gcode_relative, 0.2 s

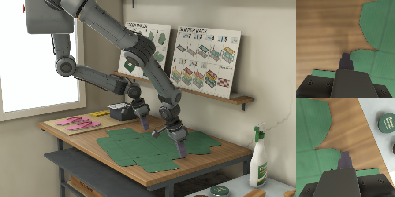R 528 -118 26, 30 5 -95, 16 -99 0, 0. L 458 310 26, 30 5 -95, 16 -99 0, 0. Base. Camera -10 -1869 695, 21 95 -23, 98 -22 0

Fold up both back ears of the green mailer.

T1 G91 G1 X-0.3 Y1.1 Z-8.5
T2 G91 G1 X0.5 Y-2.2 Z-8.5 A0.0 B0.0 C0.0 S0.4
